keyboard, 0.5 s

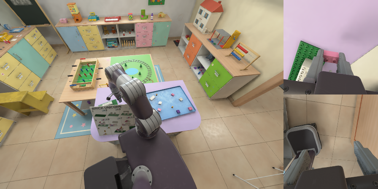R 529 641 -302, 0 100 0, 42 0 -91, 94. L -221 804 479, 2 100 -1, 64 -2 -77, 30. Base. Head 65 56. Camera 1673, 0 83 56, 100 0 0

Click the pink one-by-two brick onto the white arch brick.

L> a103 s16 e14 x29
